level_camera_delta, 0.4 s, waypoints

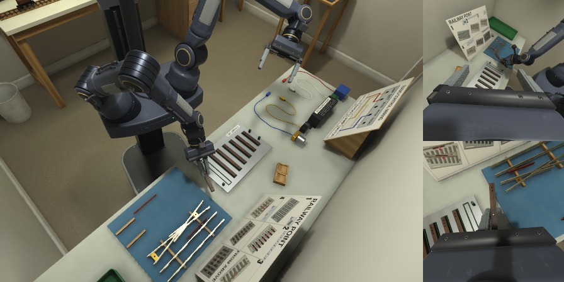R 39 923 458, 27 77 -58, -91 0 -42, 13. L 278 608 713, -37 52 -77, -93 -20 30, 110. Base. Camera 1015, 6 83 55, 100 -7 0

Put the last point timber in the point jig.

R542526538501465500487 L500500500 B500500500
